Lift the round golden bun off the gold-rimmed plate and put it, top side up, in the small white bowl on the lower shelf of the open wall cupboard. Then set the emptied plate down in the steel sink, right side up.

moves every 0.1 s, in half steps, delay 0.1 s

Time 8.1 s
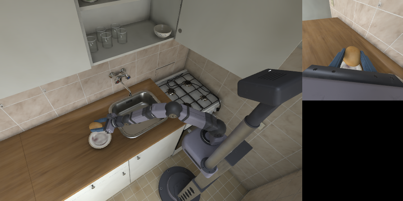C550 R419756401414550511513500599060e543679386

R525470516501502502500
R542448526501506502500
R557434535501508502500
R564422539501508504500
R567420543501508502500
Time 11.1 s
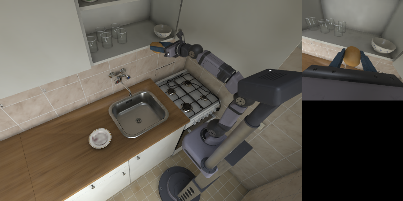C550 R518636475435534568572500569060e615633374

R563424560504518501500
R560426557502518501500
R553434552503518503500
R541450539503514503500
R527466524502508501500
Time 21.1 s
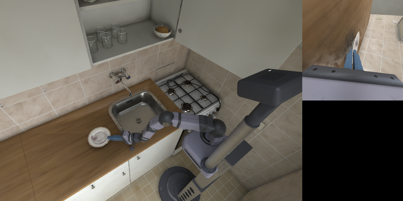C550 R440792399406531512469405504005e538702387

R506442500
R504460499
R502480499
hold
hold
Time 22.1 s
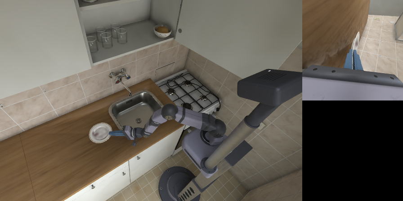C550 R445782403406533511467406503004e540689389

R565498576504492491500
R569500581504494491500
R569500581502494491500
R569500581502494491500
R569498581500496492500
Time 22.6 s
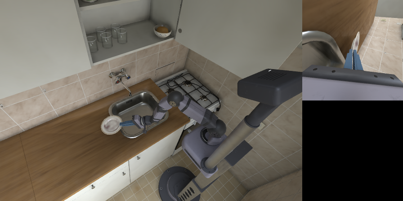C550 R463782425410542505458410498004e549681407

R569498581500496492500
R567498582498496494500
R566498580497496495500
R566500580497496495500
R565504582497498497500
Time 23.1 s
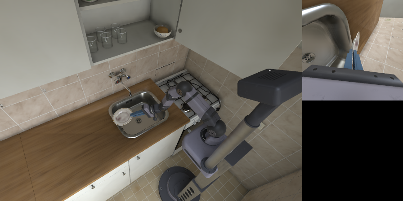C550 R482782447413549500451413497004e563677424

R558526578497498497500
R545550571497498495500
R524578554498500492500
R505594536500502492500
R491604523502502491500
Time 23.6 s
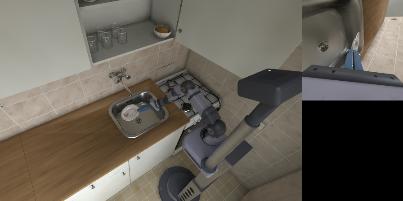C550 R493795465416555497445416498004e572687437

R486604516502502493500
R485604512500500494500
R487596512500500494500
R491578506502500491500
R499558502501502489500
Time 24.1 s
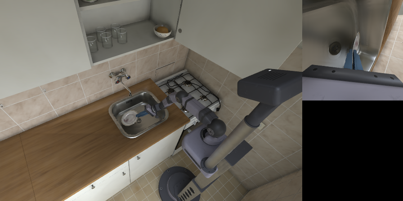C550 R490823469421561497439421498004e570713438

R504544501500502485500
R513542501501502479500
R514544498501500473500
R512540499501500471500
R512532497502500475500
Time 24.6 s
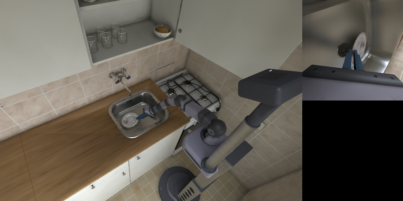C550 R492834470431573498427431498010e568720436

R510522499501500481500
R506514498
R502506499500500494512
hold
hold
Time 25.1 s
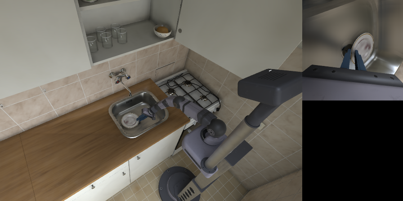C550 R493838470439579499421439498024e566722434

hold
hold
R500500500
hold
hold
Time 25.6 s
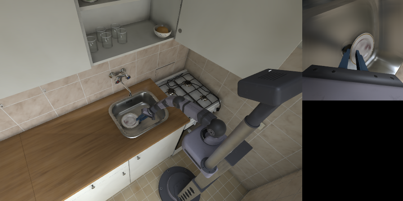C550 R493838470440580499420440498024e566721434

R513490501
R525478500499500498500
R529452501499500496500
R526430497499500496514
R521412494499502498500
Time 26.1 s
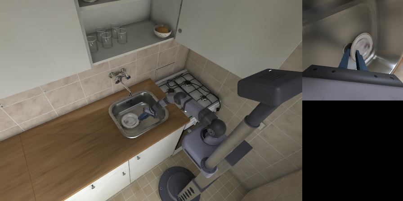C550 R498830470441581499419441498024e566713436

R516404490500504500523
R512398489500504500500
R509398487499504502513
R509398485499504502500
R509400485499504502511
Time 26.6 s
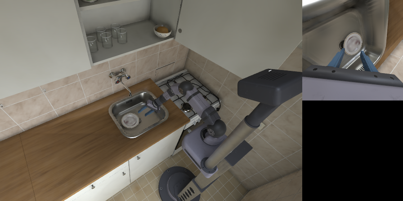C550 R502804467441580501420441501064e569686434

R507406486499504502500
R505416488499504502505
R504438493499504502500
R503460495
R501482498
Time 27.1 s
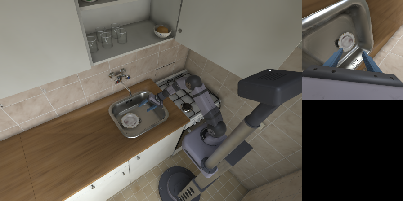C550 R504782464439579504421439505080e574666426

R500494500
hold
hold
hold
hold
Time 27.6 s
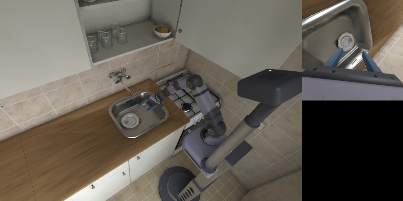C550 R504781464439579503421439505080e575664425

hold
hold
hold
hold
hold
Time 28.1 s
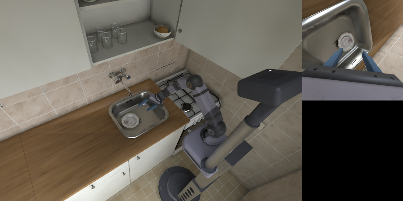C550 R504781464439579503421439505080e575664425

hold
hold
hold
hold
hold
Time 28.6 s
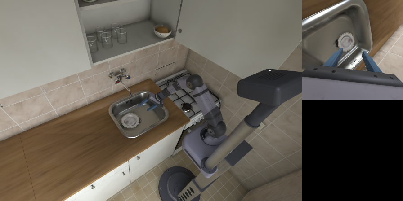C550 R504781464439579503421439505080e575664425

done
